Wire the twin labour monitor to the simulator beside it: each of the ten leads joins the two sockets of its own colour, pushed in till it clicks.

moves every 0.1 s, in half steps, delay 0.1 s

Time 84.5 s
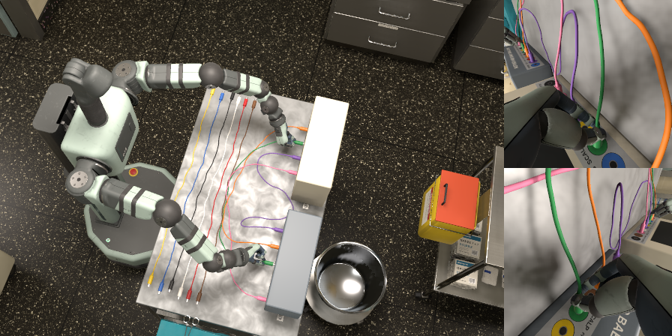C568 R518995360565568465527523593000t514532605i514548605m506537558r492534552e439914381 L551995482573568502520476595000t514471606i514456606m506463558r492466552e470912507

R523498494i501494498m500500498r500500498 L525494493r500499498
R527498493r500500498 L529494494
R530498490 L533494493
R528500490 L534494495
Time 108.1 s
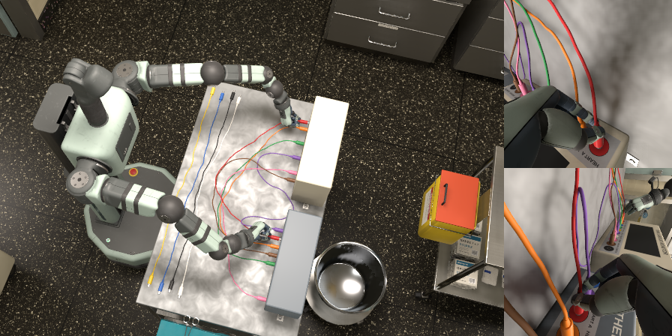C568 R524995384569570482525500597000t514533605i514549606m506537559r492534552e440916385 L556994506578562513525450583000t514468605i514452606m505463559r492465552e470916512

hold
L503496497
R501498498t499506498i501495499m500500499r500501499 L505496497t498493498i501508497m500500499r500500499
R507498496t499507497i501494498m500500498 L513496494i501509497m500500498
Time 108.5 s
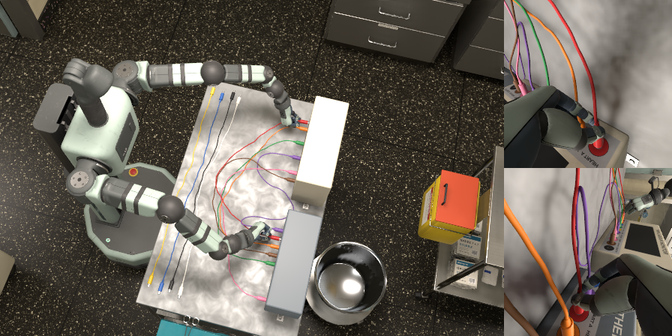C568 R524995384569570482525500597000t514533605i514549606m506537559r492534552e440917385 L556995506577562513526450583000t514468605i514452606m505463559r492465552e470916513

R513498494i501493498r500501498 L521496492t498492498r500500498
R517500493m500500498 L525494491m500500498
R521500492r500500498 L526494489t497492498
R522500490 L525494487t498492497r500499499
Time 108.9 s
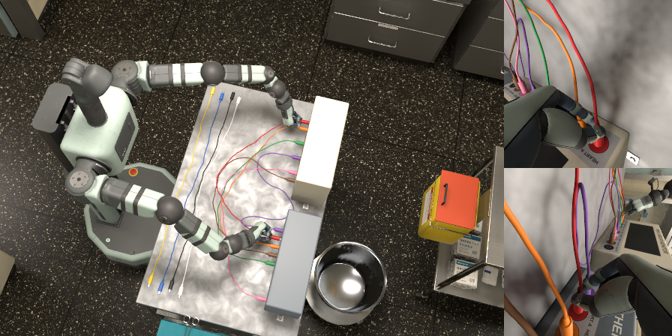C568 R525995384569570482525500597000t514533604i514549606m506537557r492535551e440919384 L558995506577562513526450583000t515468605i514453606m505463557r492465550e471921515

R524500489 L530494488
R528500488
R530500488 L528496490
R527500486
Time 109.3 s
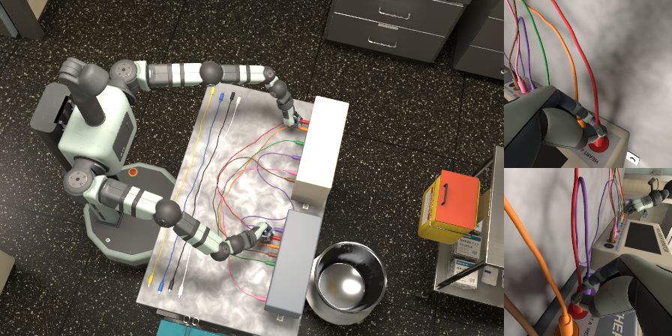C568 R526994383569570483525500597000t515533604i514549606m506537556r492535549e440923383 L558994505576563513527450583000t517468605i514452606m505463556r492464549e470926517

L528496490
hold
hold
R516500491 L516500491
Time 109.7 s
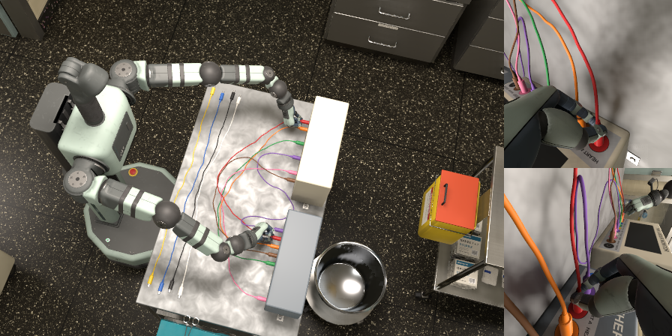C568 R526995383569571483524500597000t516533604i515549606m506537556r492535549e439924382 L558994505576563513527450583000t517468605i514452606m505463556r492464549e470928518

R507500494t498505498i500495498m500500499 L507502496t497494499i501507498m500500499
R501500498t499502500i500498500 L502502499t499498499i500502499m500500499
R495496497t501500500i501500500m500500501 L496498501t501500500i500499500m500500501
R482482501498504499500t500499500i500501500m500500501 L482486503499498498500i500498500m500500501
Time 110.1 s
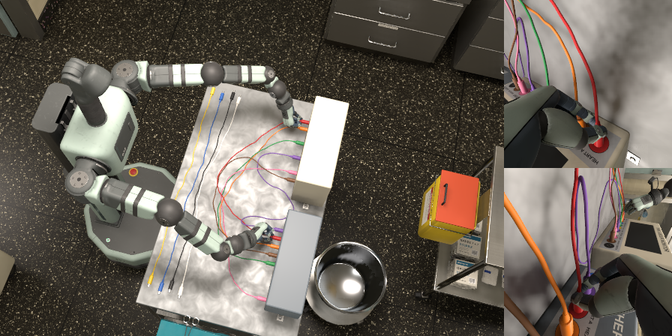C568 R526995383569570482525500597000t516533604i515550606m506537556r492535549e440920384 L558995505577562513526450583000t517469605i514453606m505463556r492464549e471921514

R463468502498506501500t500498500 L466470505497494497500t501500499i500498500
R440456502500518500500e500414548 L449460510493480496500t500501499i500498500
R420454497502534499500t499495500i499503500m500500502r500500502e493404558 L435458513490466492500t498504500i499496500m500500502r500501502
R406460488500546500500t498493500i499504500m500500504r500499504 L428464516487454491500t497507501i499494500m500500504r500501504
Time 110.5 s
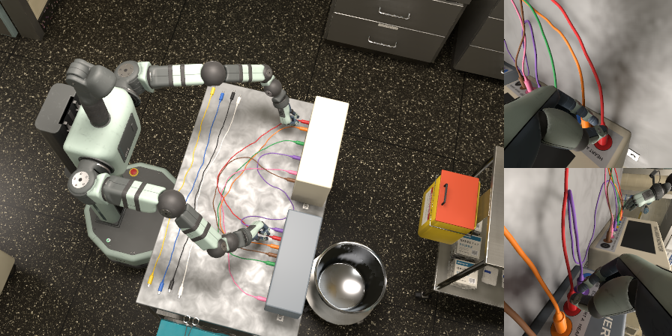C568 R522991383568570479528500596000t516532604i515551606m506537556r492535549e440907390 L555991506578561515522451585000t518469604i514451606m505463556r492464549e470907507

R397472478500552500500m500500504r500499505 L424474518486450493500t496505500i498496499m500500502r500501504
R392482469500554500500t498496500i499502499m499500504e472428535 L422482517484448494500m500500502r500501504
R395490464501554502500t498498500r500500502e469438508 L422488519483448492500m500500502
R396496460501556502500i499500500r500500501e468444496 L423492521483448492500t499500500
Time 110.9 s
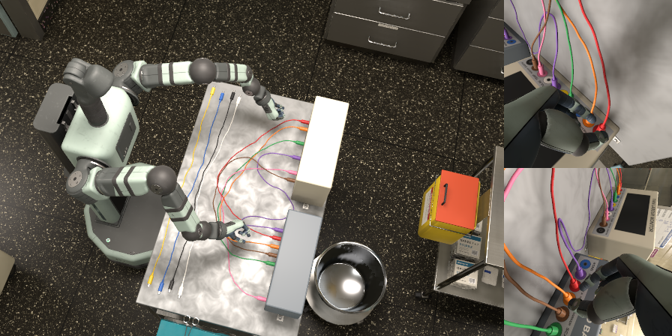C568 R499983378557569455563499578008t514525604i514554606m506537561r492534554e435888400 L538984512572559537485462591008t514475604i513446605m505463559r492466554e463891498

R397500457501556502500r500500501 L423494521485448492500t499500500r500500501
R400506452501554502500 L423498523485448492500m500500501
R401508448501556502500e494492508 L424500525483446492500m500500501
R406512445500556500500e502504493 L426506526483446492500
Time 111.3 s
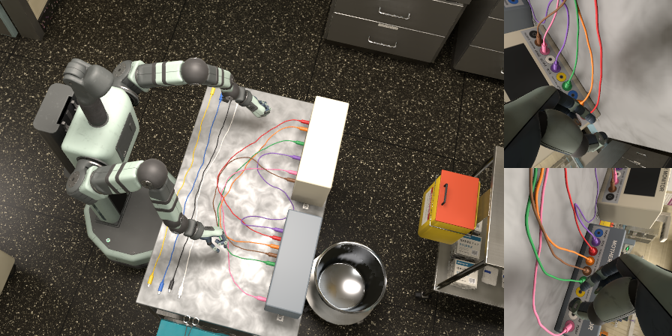C568 R477983369534570437588500547008t513525604i513555606m505537562r492534555e430879401 L521982517558560555449475582009t513476604i513446605m506463561r492466555e458883493

R409516438500556500500e517524502 L426510526483446490500
R413524432500556500500 L429514528485446490500
R422528432500556500500 L433520528485448490500
R434532433498552501500 L441528526485450490500e517542479
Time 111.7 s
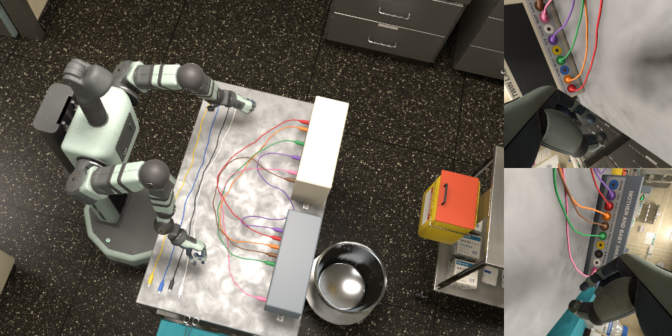C568 R458986356507571430599500510008t513525604i513554606m505537562r492534555e433883402 L506985523539565566420488559009t513475604i513446605m506463562r492466555e455883486

R448534437498544501500 L450532524485452492500e523548494
R464532450500532500500 L466534522490462492500e523550492
R477526463500522500500 L481532513494474493500
R488514480 L491520506
